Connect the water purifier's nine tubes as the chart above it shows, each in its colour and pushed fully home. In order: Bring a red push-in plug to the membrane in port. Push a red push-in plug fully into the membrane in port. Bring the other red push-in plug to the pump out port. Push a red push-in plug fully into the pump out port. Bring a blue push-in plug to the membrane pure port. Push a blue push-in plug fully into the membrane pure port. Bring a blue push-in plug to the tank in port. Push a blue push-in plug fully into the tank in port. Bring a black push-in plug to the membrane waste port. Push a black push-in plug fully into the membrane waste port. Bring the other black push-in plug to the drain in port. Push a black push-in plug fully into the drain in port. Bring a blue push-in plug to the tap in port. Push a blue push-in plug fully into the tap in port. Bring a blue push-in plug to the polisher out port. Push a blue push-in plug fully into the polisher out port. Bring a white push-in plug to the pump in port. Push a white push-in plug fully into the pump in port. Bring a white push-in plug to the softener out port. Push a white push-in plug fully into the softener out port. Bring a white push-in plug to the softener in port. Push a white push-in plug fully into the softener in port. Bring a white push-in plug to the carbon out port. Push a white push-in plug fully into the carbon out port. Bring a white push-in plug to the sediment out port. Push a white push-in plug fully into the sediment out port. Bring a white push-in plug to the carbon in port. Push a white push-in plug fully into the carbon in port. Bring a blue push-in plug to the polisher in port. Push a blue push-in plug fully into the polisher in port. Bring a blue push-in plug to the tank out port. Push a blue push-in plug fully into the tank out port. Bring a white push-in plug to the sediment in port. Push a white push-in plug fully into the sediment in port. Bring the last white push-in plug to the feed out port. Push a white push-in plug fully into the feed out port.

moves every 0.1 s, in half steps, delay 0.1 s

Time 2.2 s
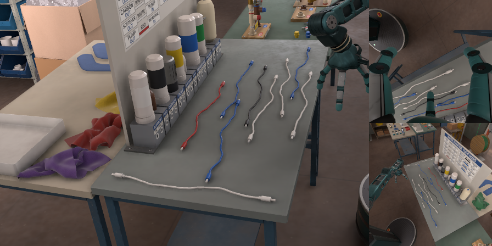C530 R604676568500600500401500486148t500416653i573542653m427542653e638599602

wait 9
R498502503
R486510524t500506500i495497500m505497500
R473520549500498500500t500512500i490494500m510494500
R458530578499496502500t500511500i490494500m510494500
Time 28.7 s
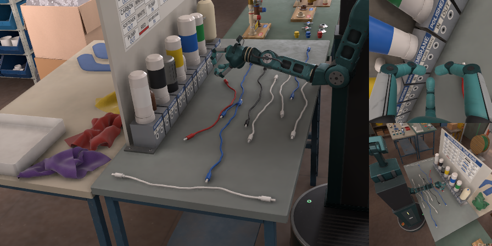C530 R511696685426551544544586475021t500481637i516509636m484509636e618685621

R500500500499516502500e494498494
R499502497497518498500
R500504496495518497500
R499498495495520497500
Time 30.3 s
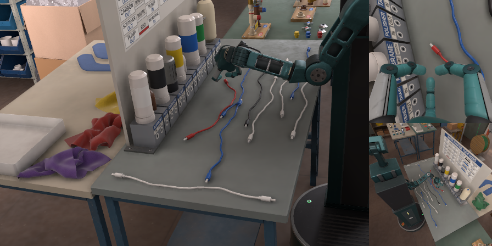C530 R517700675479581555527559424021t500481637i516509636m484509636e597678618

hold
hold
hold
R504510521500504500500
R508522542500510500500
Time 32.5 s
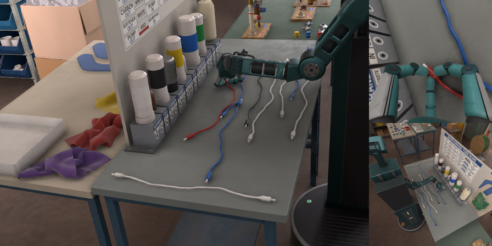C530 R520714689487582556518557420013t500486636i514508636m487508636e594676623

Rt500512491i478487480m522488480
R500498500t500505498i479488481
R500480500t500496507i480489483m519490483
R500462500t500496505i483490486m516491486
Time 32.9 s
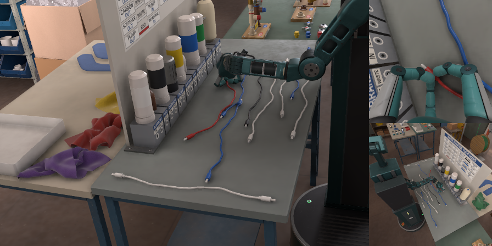C530 R521714689487582556518557420003t500500625i513508635m488507636e594676623

R501456498t500495506i485492488m514492488
R501466498t500494506i487493490m512493490
R500482500i489493491m511494491
Rt500495506
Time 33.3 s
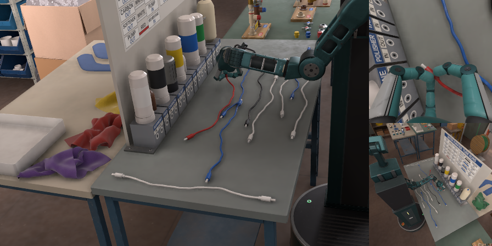C530 R521706689487582556518557420005t500497626i513507636m488507636e594676623

hold
Rt500499503i488493490m512493490
Rt500500502i487493489m513493489
Rt500500501
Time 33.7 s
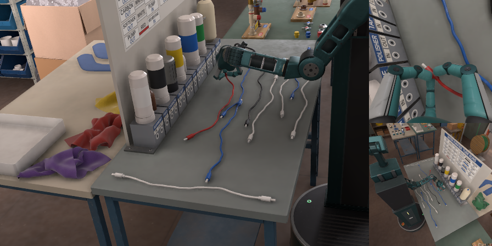C530 R520706689487582556518557420007t500494629i513508636m488507637e594676623

hold
R497496501502498501500
R491490504507490504500t500499502
R484486504512482507500
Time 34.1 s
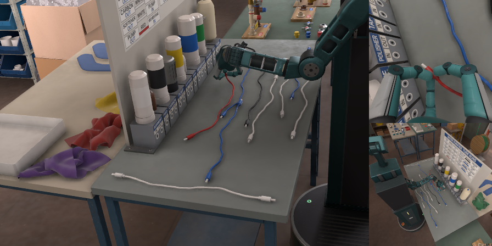C530 R520706689487582556518557420007t500495629i513508636m488507636e594676623

R480486507516474507500
R477486507518470509500
R478494506517468510500
R478496506516468512500
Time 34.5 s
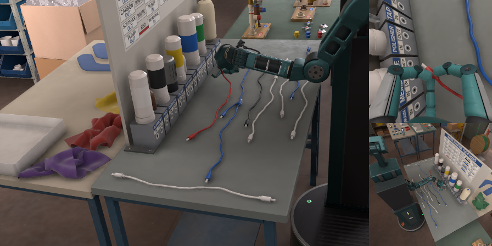C530 R516703690475575561527566429007t500494629i513508636m488507636e599678622

R481498505518468513500
R484496504518468513500
R486496503516466512500
R490496501514466511500t500500502
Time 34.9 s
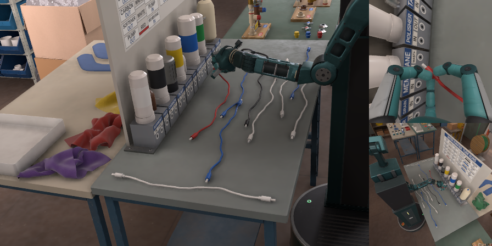C530 R511702691455565561536576446007t500494629i513508636m488507637e606681622

R494494499513466510500
R497494493509468508500
R500498488505472503500
R501498487502476501500
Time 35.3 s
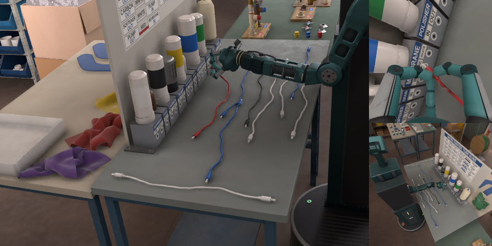C530 R509700691435554553542584465007t500494629i513508636m488507637e612683623

R500496488502478501500
R500496484501480498500
R502500480497482493500
R506504478494482490500e509504501
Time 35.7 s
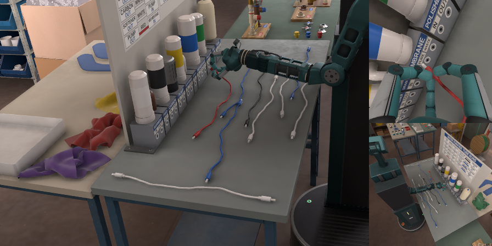C530 R508700687427553542546585474007t500494629i513508636m488507637e615684623

R505506480494482487500
R494522475491482480500
R479520481491484480500t500499502
R468526491494490487500
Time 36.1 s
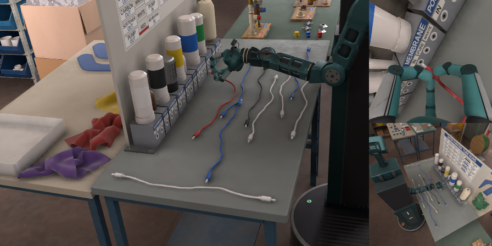C530 R508702682428562530558578477007t500494629i513508636m488507637e615684624

R467518501497496493500
R480508502
Rt500500502
hold
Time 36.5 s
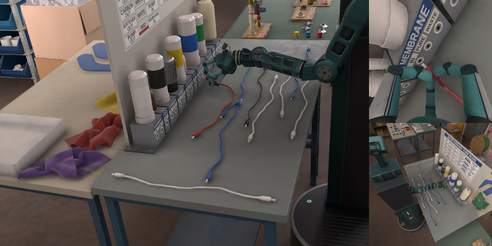C530 R502707681431568525564574477007t500494629i513508636m488507637e610682627

hold
R517496503499500497500
R533492508
R545490515499500495500
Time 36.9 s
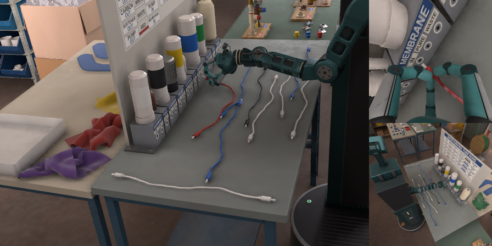C530 R504706681431568525564573477007t500494629i513508636m488507637e610682627

R548492524496500491500
R555496537494500487500
R561504550494502483500t500499502
R560524552495504481500
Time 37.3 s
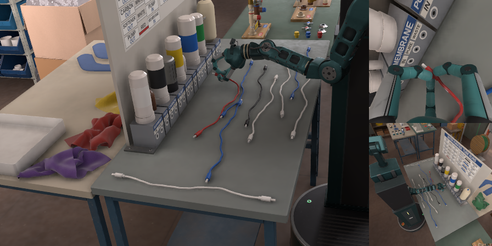C530 R514705686436573523569568475007t500495629i513508636m488507637e615683628

R552540545494504483500
R538544530494502487500
R523538516497502493500
R510524506t500500502
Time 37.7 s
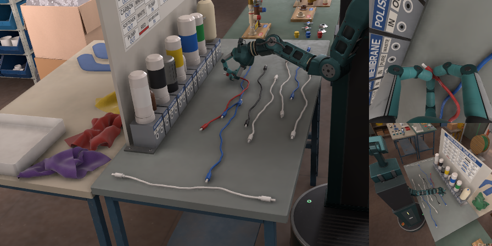C530 R526712696445581521576559471007t500494629i513508636m488507637e616683631

hold
R502506501499500497500i487492489
R500506500
hold
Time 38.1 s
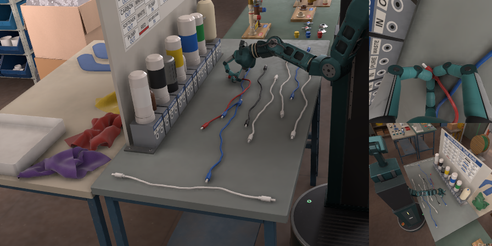C530 R527714696446582521576558470007t500494629i513508636m488507637e616683631

hold
R500500500
hold
hold
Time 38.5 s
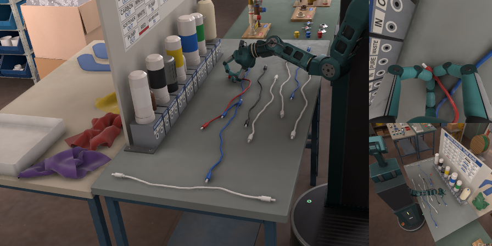C530 R527714696447582521577557470007t500494629i513508636m488507637e616683631

hold
Ri489493490m511493490
Rt500500501i495497496m505497496
Rt500499500i501500500m499500500
hold
Rt500498500i502501500m498501500
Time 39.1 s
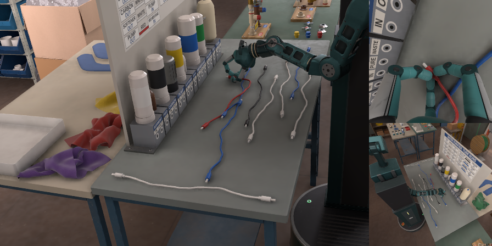C530 R527714696447582521576557470008t500494629i514508636m487507637e616683631

Rt500497500i502501500m498501500
Rt500494501i504502500m496502500
Rt500492504i504502500m496503500
Rt500492505i504503500
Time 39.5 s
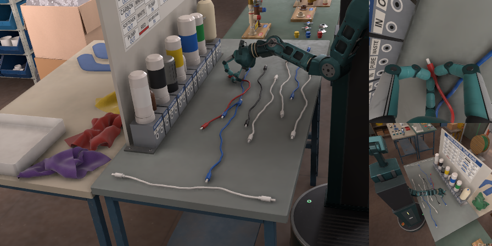C530 R527714696447582521576557470015t500489630i516509636m485509637e616683631

Rt500493505i504502501m496502500
hold
Rt500497502
hold
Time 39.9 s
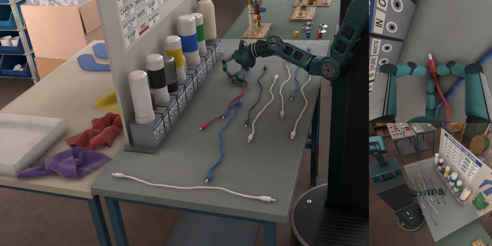C530 R527714696447582521576557470025t500481635i519511636m482511636e616683631

Rt500499501
hold
Rm500500501
hold
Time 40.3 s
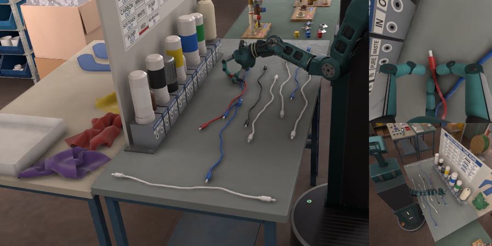C530 R527714696447582521576557470026t500480636i519511636m481511636e616683631

Rt500501500i500500501
R496490500502500504500t500501499i499499499m502499499
R489472496505500508500t500505497i493496496m507496496
R477448488507502516500t500509495i488493492m512493492
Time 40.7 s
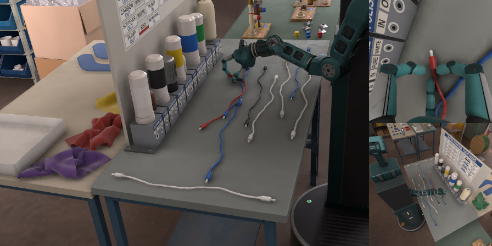C530 R526713696446581522576559471024t500481636i519511636m482510636e616683631

R466434482509504524500t500510494i486492491m513492490
R450438470514506532500t500496502i503502503m497502503
R439452461518508536500
R450472463515510530500t500492505
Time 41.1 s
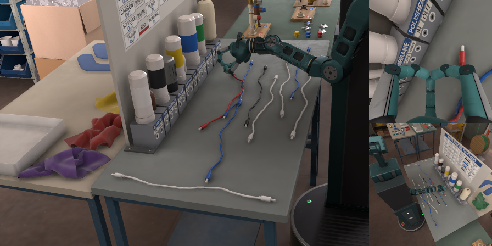C530 R517700692432567530562574474008t500486633i510506632m490506632e617684628

R469488474509510520500
R481494482505508512500
R483496481504508509500
R483496478504508509500
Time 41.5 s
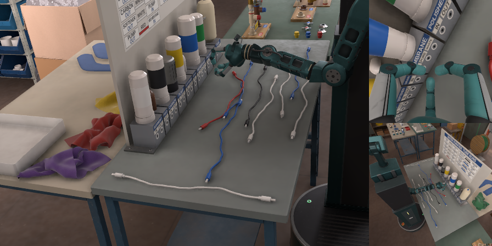C530 R511697687426556539550583475021t500481636i516509636m484509636e617685624

R479494476506506510500
R481492477504506509500
R480494474502510508500
R483500466500516504500e490498485
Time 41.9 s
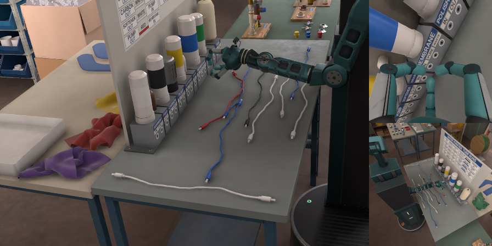C530 R507695683425550543543587476021t500481636i516509636m484509636e616685621

R484500460499518502500
R482504457497518501500
R479498446496522500500
R482506429491528495500
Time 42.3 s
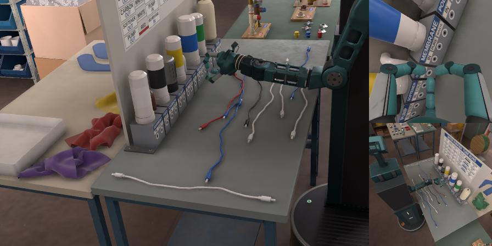C530 R503695674430548553537588470021t500481636i516510636m484509636e613684618

R487508413486530489500
R494510408480530483500
R503508409476528481500
R510508408476526478500
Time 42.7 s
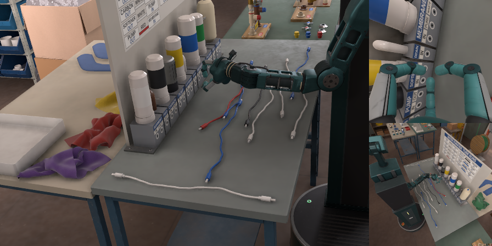C530 R501697656446560560536580452021t500481636i517510636m484509636e605682612

R518508411476522478500
R521508415476520478500
R520508428477518480500
R517506445481514484500
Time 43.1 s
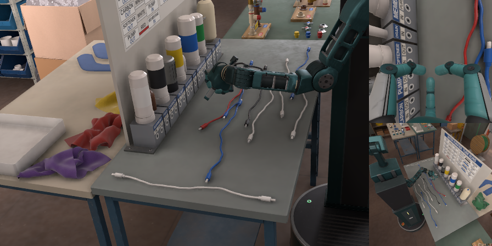C530 R505700637466576555537565434021t500481636i517510636m484509636e597678604

R512502468489508491500
R505500487496504495500
hold
R500500500
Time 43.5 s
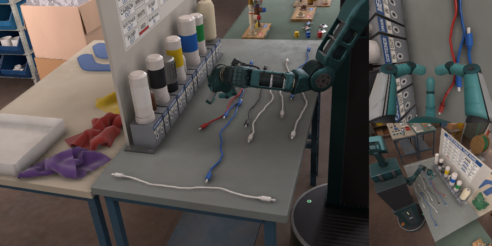C530 R508701631474582551538558428021t500481636i517510636m484509636e593676601

hold
B497500500
B488500500
B475500500
B462500500
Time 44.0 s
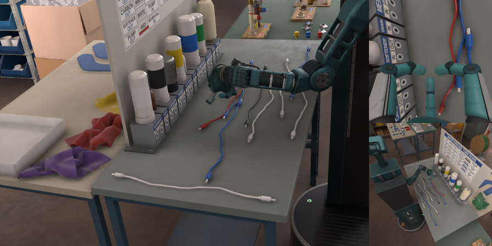C530 R508701632474582552538558428021t500481636i517510636m484509636e594676603

B451500500
B443500500
B438500500
B435500501
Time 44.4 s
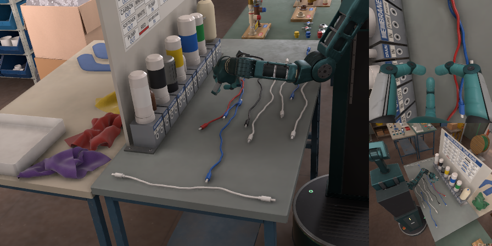C530 R514701651474582551538558427021t500481636i517510636m484509636e600676621

B436500501
B440500500
B447500500
R499500497 B456500500
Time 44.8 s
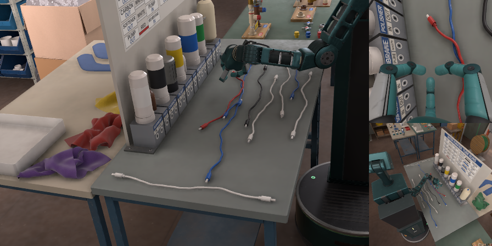C530 R523701677474582551538558427021t500481636i517510636m484509636e609676647

R499500495500500500500 B467500500
B480500500
hold
hold
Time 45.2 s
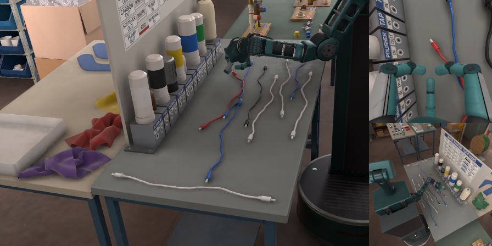C530 R528700691473582551538557427021t500481636i517510636m484509636e613676661

hold
hold
hold
R504502521494508494500
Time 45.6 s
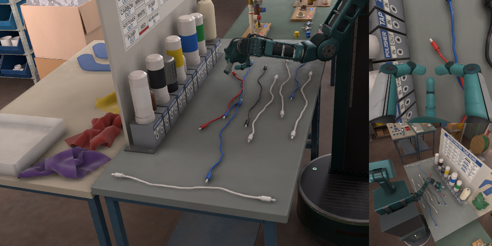C530 R528701690474582551538558427021t500481636i517510636m484509636e613676661

R505508535488518488500
R505518550485526482500
R507526558484530479500
R507530555483528481500
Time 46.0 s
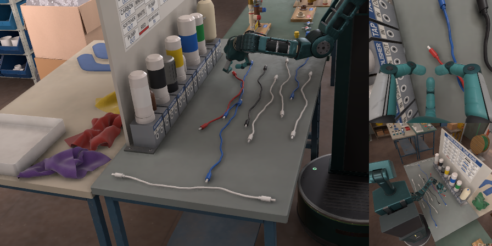C530 R529703697486587548533550420021t500481636i517510636m484509636e608672663

R506534545486522485500
R506534529492514490500
R502530515496508495500
R495524504498504499500
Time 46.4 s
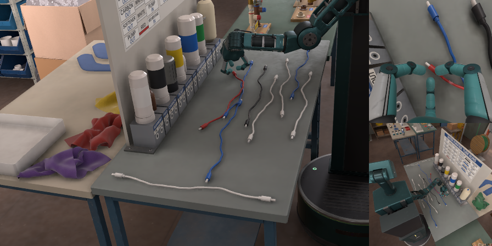C530 R531710706503592540524538411021t500481636i517510636m484509636e599666669

R488518497
R482510491502498504500
R479504488508494507500
R490504489516488516500
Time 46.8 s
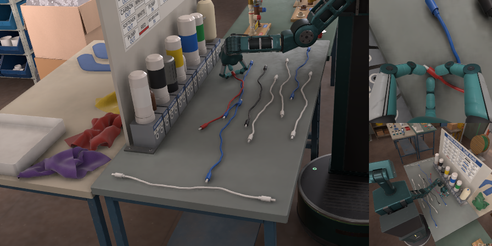C530 R529714707505592539523537410021t500481636i517510636m484509636e596663669

R501506491522484522500
R507506492522484522500
R506508494519488516500
R504508498511492509500m499501501
